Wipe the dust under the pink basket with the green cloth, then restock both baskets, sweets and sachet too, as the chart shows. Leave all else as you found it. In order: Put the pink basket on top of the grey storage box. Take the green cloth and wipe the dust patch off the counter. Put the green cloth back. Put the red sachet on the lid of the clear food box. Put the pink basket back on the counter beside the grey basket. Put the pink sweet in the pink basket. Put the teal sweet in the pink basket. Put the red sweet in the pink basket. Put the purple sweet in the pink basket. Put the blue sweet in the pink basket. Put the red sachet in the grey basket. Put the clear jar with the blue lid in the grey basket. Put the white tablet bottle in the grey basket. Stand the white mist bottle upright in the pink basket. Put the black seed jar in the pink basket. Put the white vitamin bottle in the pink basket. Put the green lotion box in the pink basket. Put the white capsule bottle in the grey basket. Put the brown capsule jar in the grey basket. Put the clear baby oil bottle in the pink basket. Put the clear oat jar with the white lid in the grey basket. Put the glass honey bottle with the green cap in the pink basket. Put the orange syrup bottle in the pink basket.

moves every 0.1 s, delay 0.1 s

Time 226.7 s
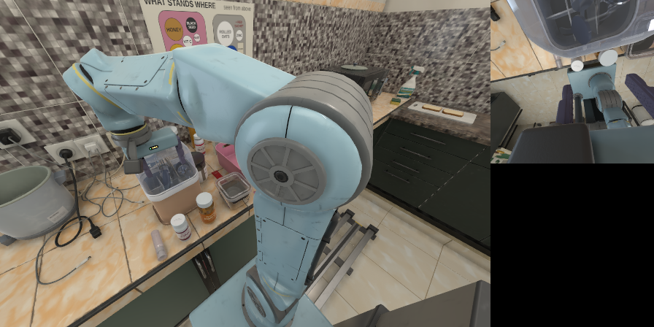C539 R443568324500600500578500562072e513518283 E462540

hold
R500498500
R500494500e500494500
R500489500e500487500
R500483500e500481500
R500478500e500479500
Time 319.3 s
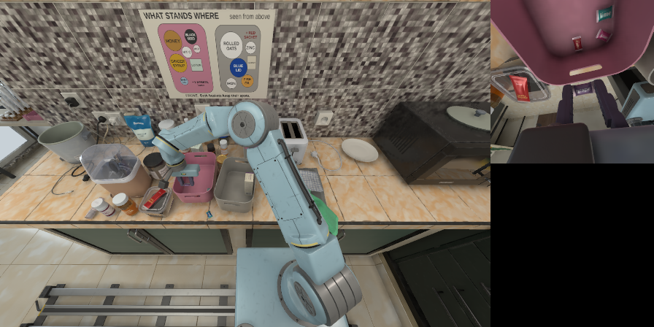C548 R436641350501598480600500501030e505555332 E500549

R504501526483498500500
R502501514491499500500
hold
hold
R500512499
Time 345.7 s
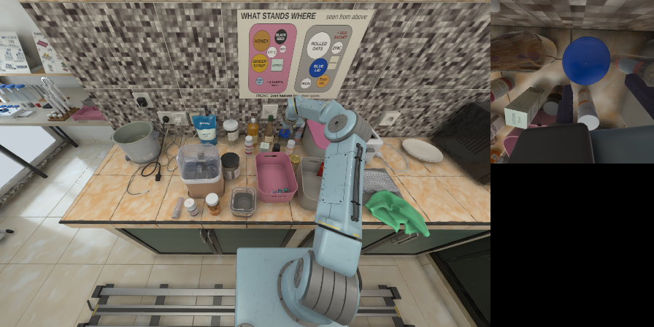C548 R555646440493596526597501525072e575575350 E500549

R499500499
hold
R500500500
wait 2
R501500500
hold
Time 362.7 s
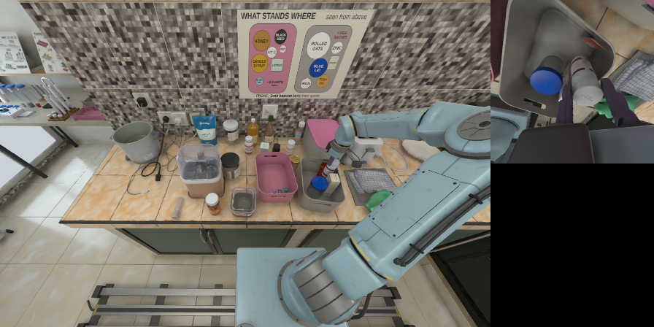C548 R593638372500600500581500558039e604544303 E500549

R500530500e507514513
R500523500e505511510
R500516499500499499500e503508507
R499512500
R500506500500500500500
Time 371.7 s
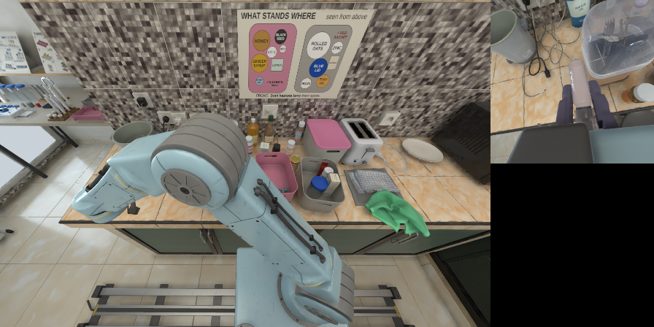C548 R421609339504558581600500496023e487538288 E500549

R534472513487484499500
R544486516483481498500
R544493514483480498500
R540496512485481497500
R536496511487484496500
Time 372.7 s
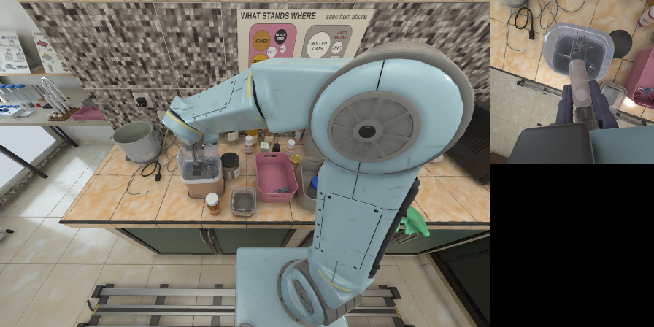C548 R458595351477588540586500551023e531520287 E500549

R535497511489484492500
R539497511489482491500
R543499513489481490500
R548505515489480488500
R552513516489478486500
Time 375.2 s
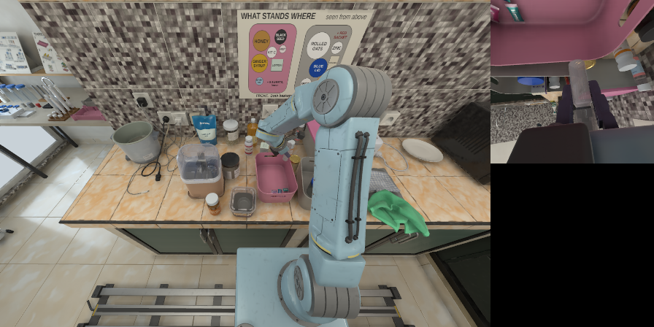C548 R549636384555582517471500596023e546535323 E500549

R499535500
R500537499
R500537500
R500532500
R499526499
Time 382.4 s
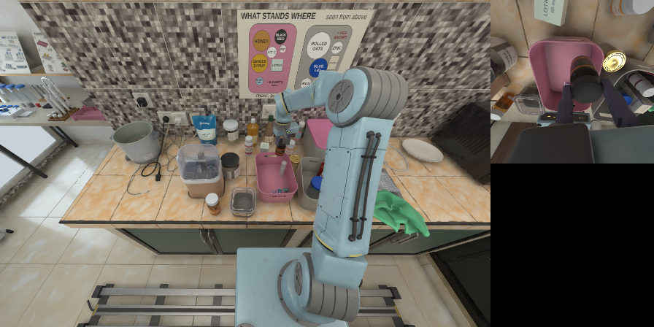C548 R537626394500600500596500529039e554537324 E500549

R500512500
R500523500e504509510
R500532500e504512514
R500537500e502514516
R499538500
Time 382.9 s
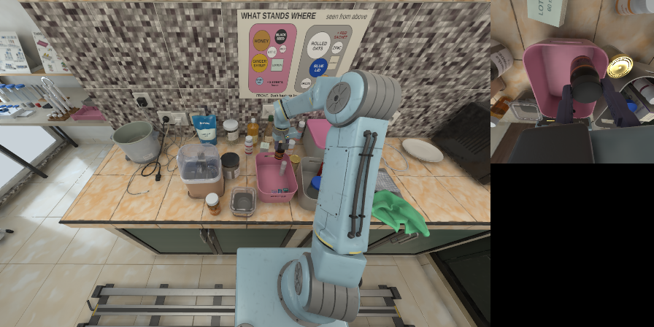C548 R537635394500600500596500529039e555540328 E500549

R500537500
R501532500
R500527499
R500520499
R500513500500500499500
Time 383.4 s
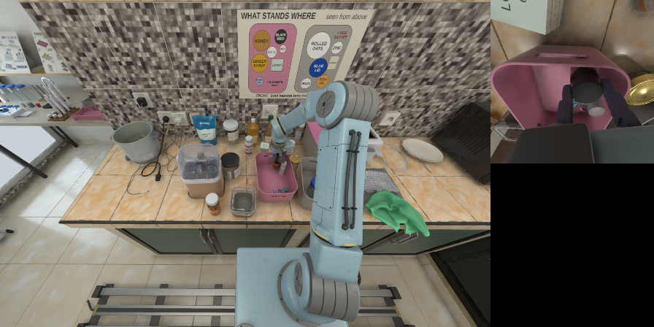C548 R537654394499600500596501529039e555548337 E500549

R500506500
hold
hold
R500501500500500501510
R500501500500500501507
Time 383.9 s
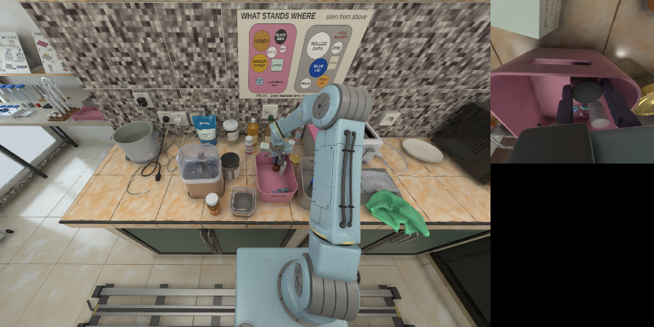C548 R537657394500600500596500529039e554550338 E500549

R500500500500500500500
hold
R500498500
R500492500
R499484500
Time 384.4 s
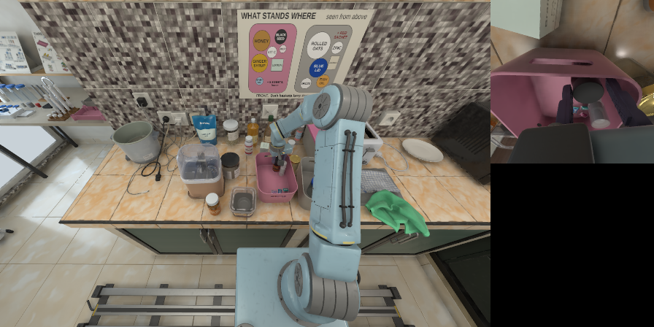C548 R537657394500600500596500529046e555550338 E500549

R500476502500499500500
R504471506500497500506
R515469517500490500500
R526471528500484500500
R534480537499480500500
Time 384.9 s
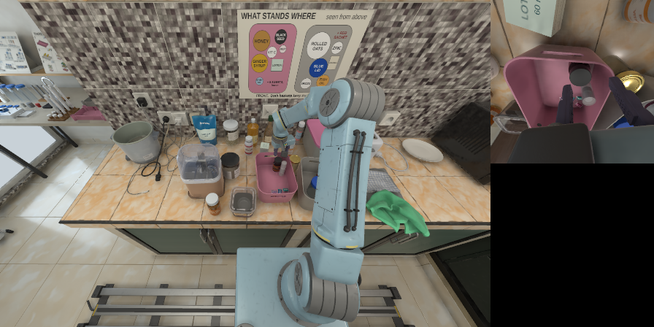C548 R540644397500600500593500536052e557545334 E500549

R537490540499478500500
R536499539500479500500
R530506532500482501500
R518513519500489500500
R506518507501496500500
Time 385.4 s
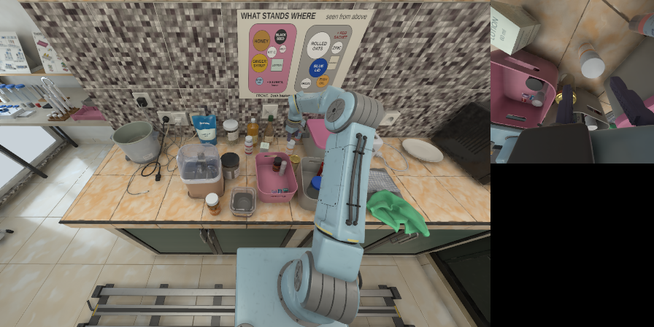C548 R558639417500600499574501568052e567557342 E500549

R500512501501499500500
R500504500
R500501500
hold
R500501500
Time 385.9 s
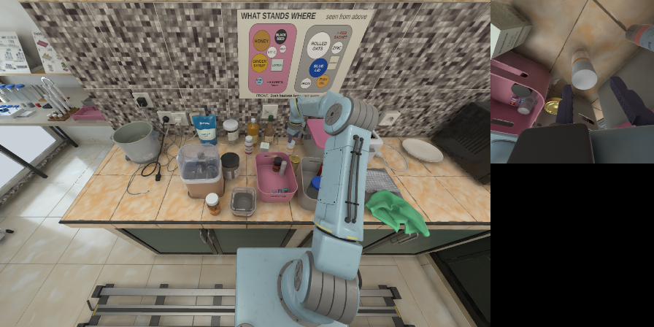C548 R559644419500600500571500570052e568561345 E500549

R499508499
R498515499
R499516499
R500513500
R502509501
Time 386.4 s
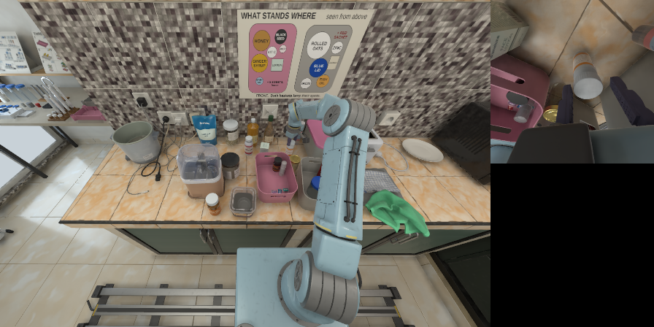C548 R559649418500600500571500570052e568563346 E500549

R503506503
hold
hold
hold
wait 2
R500500500500500500460
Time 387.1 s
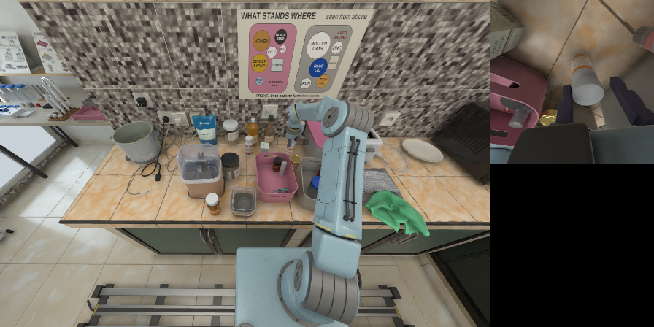C548 R559651419500600500571500570052e568565347 E500549

R500500500500500500460
R500500500500500500460
R500500500500500500460
hold
hold
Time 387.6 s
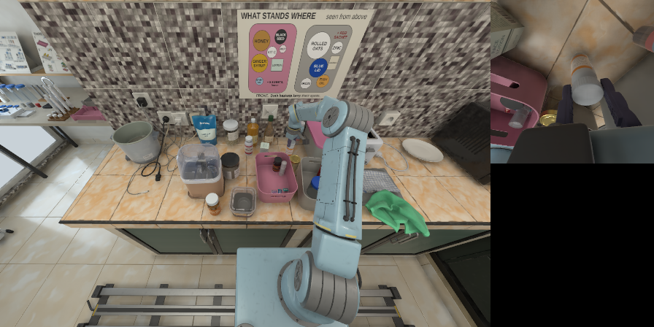C548 R560651419500600500571500570039e568564347 E500549

R500498500
R500491500
R499482498500499500500
R496472493500498500500
R492462488500497500500e499476483
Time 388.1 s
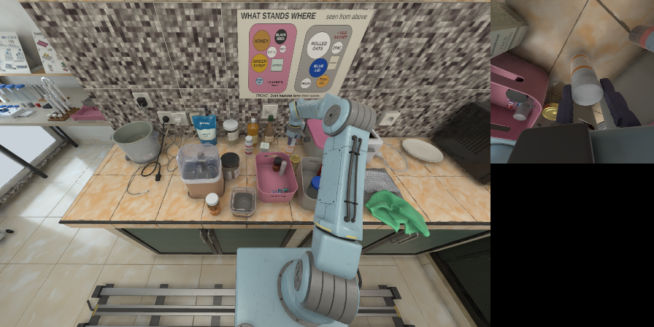C548 R559646418500600500571500571039e568562345 E500549

R488455482499496500500
R485453476499495500500
R480458470500494500500
R477466464500492500500
R474481458499491500500
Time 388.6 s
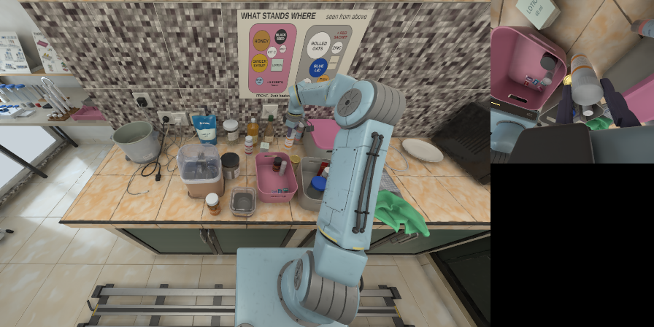C548 R551623406500600501564499577039e565546333 E500549

R471493454499490500500
R471498454500490501500
R475499460500491501500
R482500470499494500500
R488500481499496500500
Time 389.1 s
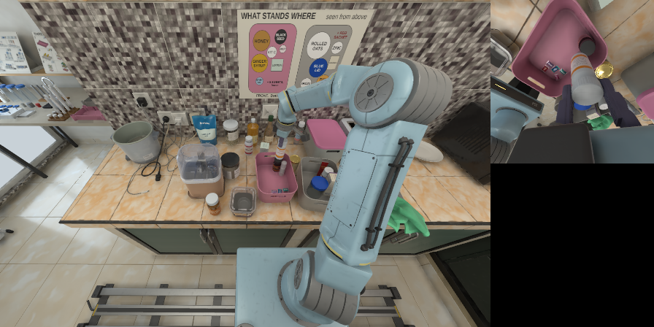C548 R537620383500600500549500587039e560531316 E500549

R494500491
hold
hold
hold
hold
R499512501
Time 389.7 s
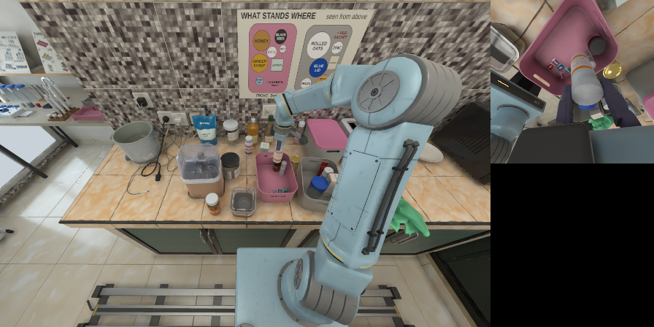C548 R535620379500600500547500588039e559529313 E500549

R498525501
R498533501
R499536500
R500537500e505514520
R500538499
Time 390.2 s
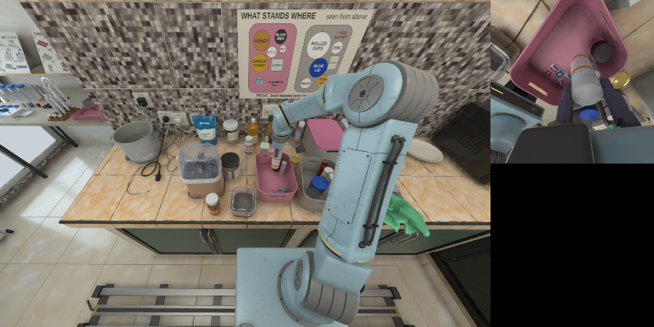C548 R534633380500600499547500588039e559534319 E500549

R501533500
R500527499
R500520500
R500513500
R500507500
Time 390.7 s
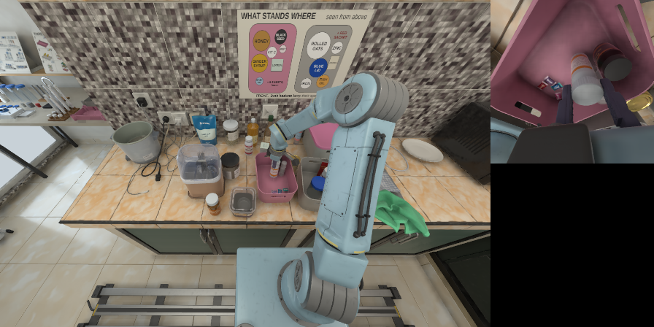C548 R534650380500600499547500588039e560541328 E500549

hold
R500501500500500500500
hold
R500501500500500500510
R501501500500500500507
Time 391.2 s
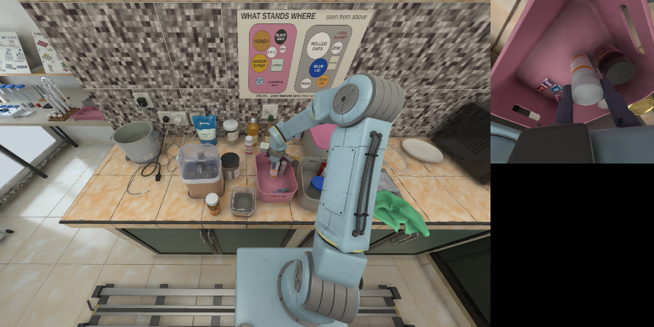C548 R534651380500600500547500588039e560542329 E500549

hold
hold
R499499500
R498492499
R497483499
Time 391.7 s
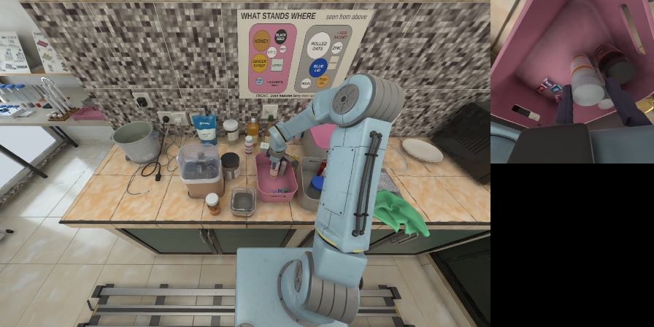C548 R534651379500600500547500588046e560542329 E500549

R493476502500499500500
R486473507500497500514
R472480518500494500500
R463490530500490500500
R470500544499487500500
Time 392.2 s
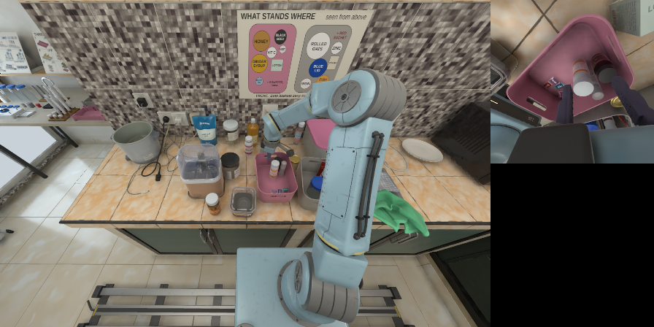C548 R525639385500600500541500591060e557539327 E500549

R486505552500486500500
R507509551500488500500
R520511544500490500500
R519514528500494500500
R511516514
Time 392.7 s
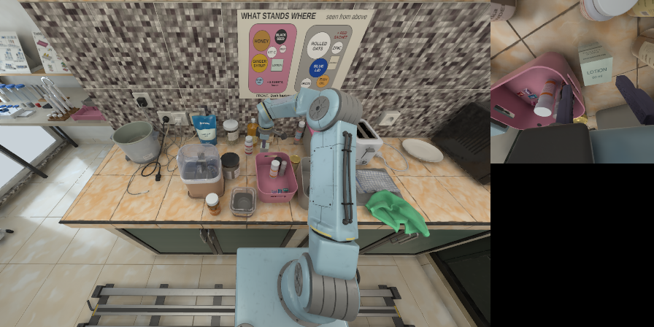C548 R524643409500600499520501598060e554555342 E500549

R504510505501499500500
hold
hold
hold
R499511500
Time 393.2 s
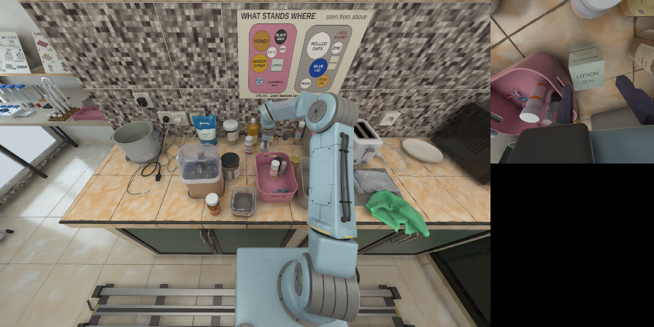C548 R526646411500600500519500598060e555559345 E500549

R498520500500501500500
R498521500
R499516500
R501511502
R501508504
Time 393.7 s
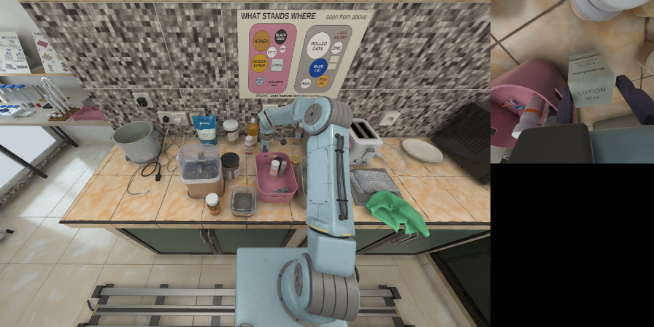C548 R525655412500600500520500598060e555562348 E500549

hold
hold
hold
hold
R500500500500500500460
R500500500500500500460
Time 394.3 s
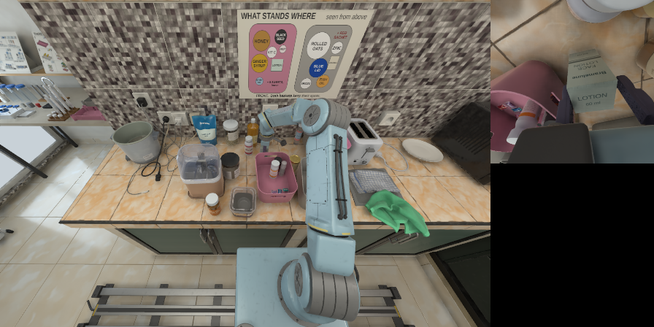C548 R525656413500600500520500598060e555564349 E500549

R500500500500500500460
R500500500500500500460
R500500500500500500490
R500500500500500500490
R500499500500500500490
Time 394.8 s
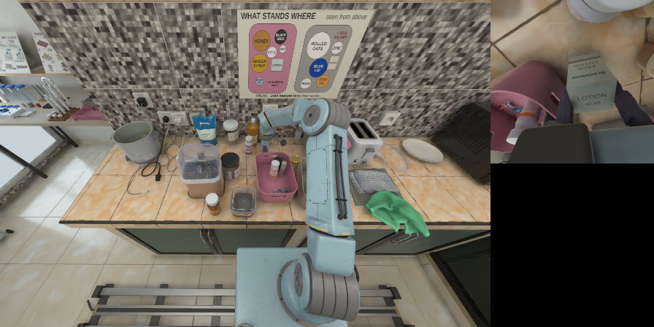C548 R525656413500600500520500598047e555564349 E500549

R500492500
R500481500
R500467499500501500500
R501455498500503500500e503479485
R502445493500507500500
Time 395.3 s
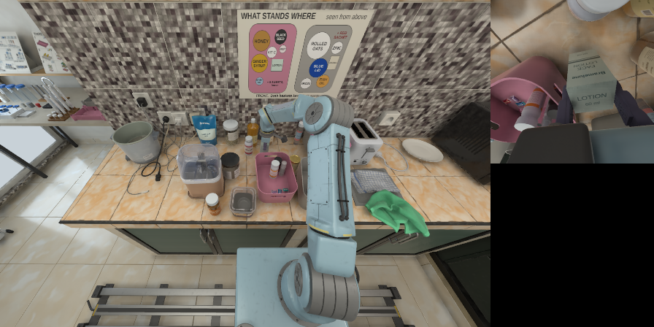C548 R526649412500600500520500598047e555560346 E500549

R504445486500513500500
R506459477500520500500
R508475471499526500500
R508486468499528500500
R508492468500529500500
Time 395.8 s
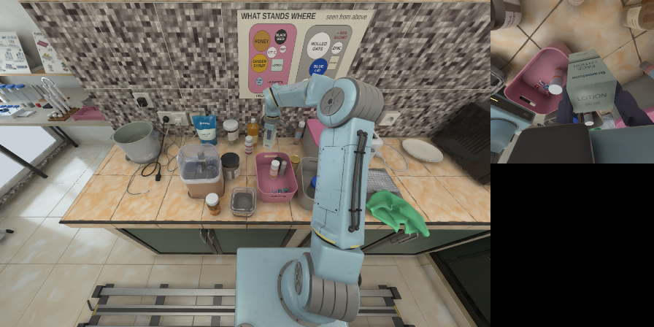C548 R528625403500600500548500588047e555544332 E500549

R508496468500529500500
R509498467500530500500
R508499468500529500500
R509500468499528500500
R508500468499528500500
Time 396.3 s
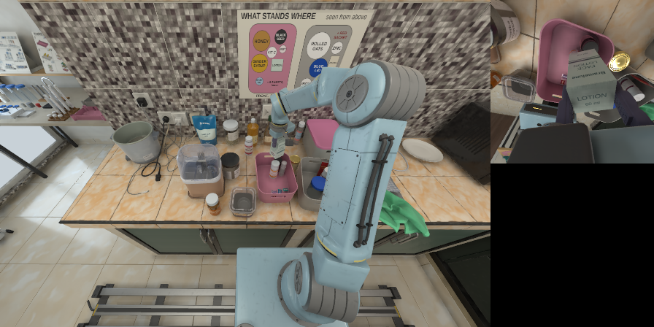C548 R533623385500600501587500548047e554532317 E500549

R508499469500528500500
R506499475500523499500
R505500482500516500500
R502500491499508500500
R501500497
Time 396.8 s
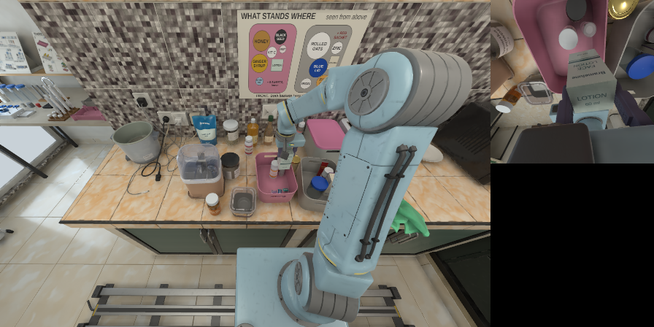C548 R536623371500600500600500506047e552525305 E500549

R500500500500500500500
hold
hold
R500510501
R499521501
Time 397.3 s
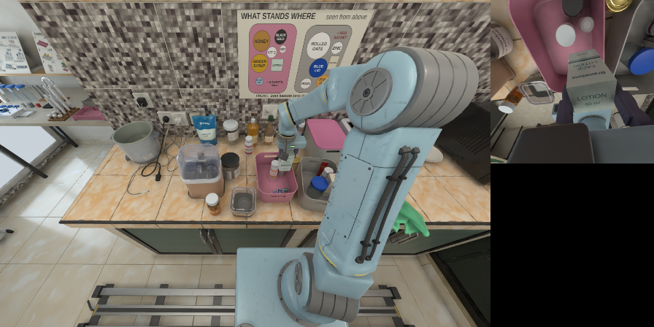C548 R537623370500600500600500503047e551525305 E500549

R499529500
R500531500
R500533500
R500533500
R500533499e502514521
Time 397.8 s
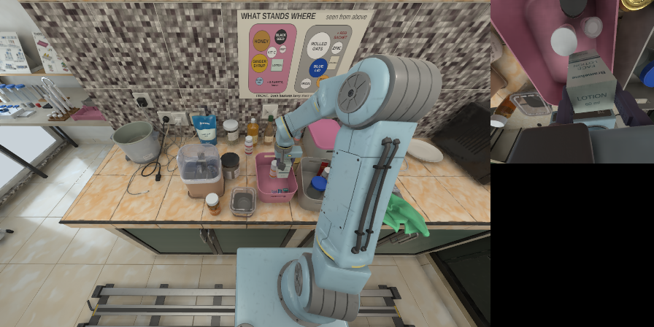C548 R536638370500600500600500503047e552530314 E500549

R500532500e502515521
R501527500
R500521499
R500515500
R500510500
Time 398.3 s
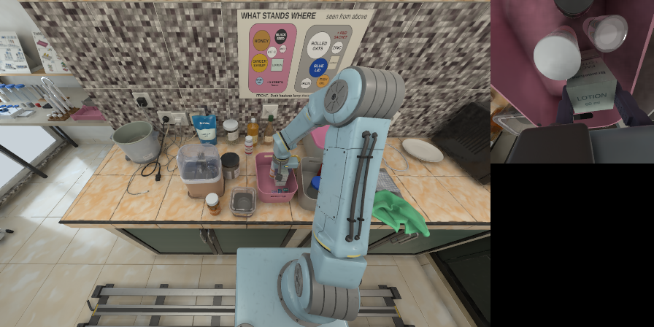C548 R537653370500600500600500503047e552537324 E500549

R500505500
hold
R500500500
hold
R500500500500500500510
R500500500500500500507
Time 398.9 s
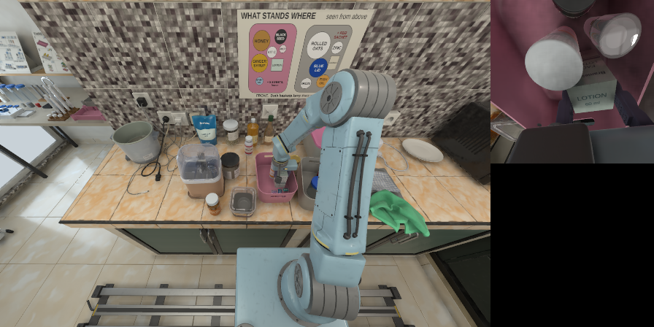C548 R537656370500600500600500503047e552538326 E500549

hold
hold
R500499500
R499492500
R497483501
R495473504
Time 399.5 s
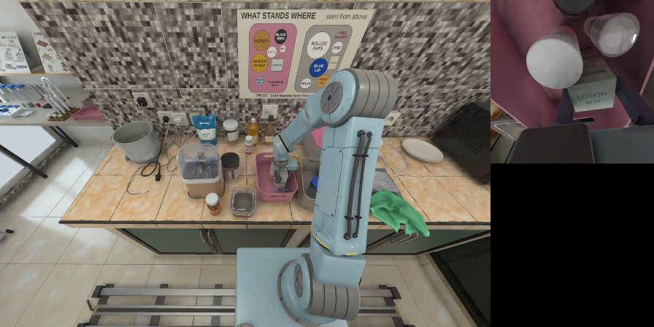C548 R536654370500600500600500503054e552537325 E500549

R493467511500499500496
R484468525500497500500
R474472540500495500500
R468481548499494500500
R467487551500494500500
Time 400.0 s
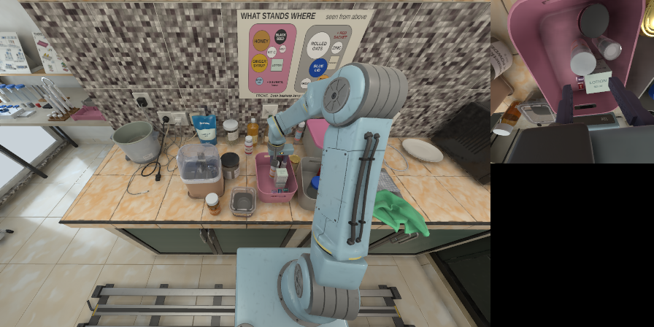C548 R529638380500600500600500507050e549535322 E500549

R466491552500494500500
R465493552500494500500
R468497549500495500500
R470500547501495500500
R472503542501495500500
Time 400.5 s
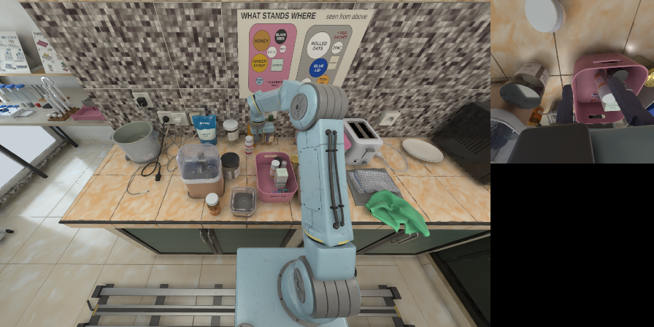C548 R511633408500600499598500518050e539550339 E500549

R475506537500495500500
R481510530500497500500
R488517518501498500500
R496519507
R500511501
